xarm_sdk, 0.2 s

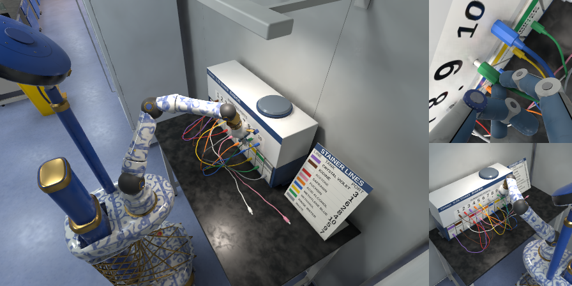R 638 -38 1051, 46 2 -89, -89 -2 -46, 15, tips 0 29 102, 8 3 145, -9 3 144. Base. Camera 114 -739 1892, 31 64 -70, 88 -47 -3
arm.set_servo_cartesian([638.3, -38.5, 1050.6, -152.7, 0.3, -88.6])
arm.set_gripper_position(90)
arm.move_thumb(0.0, 28.7, 102.4)
arm.move_index(7.9, 3.0, 144.6)
arm.move_middle(-8.9, 2.8, 144.3)
base.move(0.0, 0.0, 0.0)

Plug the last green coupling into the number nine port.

arm.set_servo_cartesian([639.7, -38.3, 1052.4, -152.6, 0.2, -88.6])
arm.set_gripper_position(0)
arm.move_thumb(0.0, 28.6, 101.7)
arm.move_index(-5.5, -0.2, 137.2)
arm.move_middle(4.5, 0.7, 137.1)
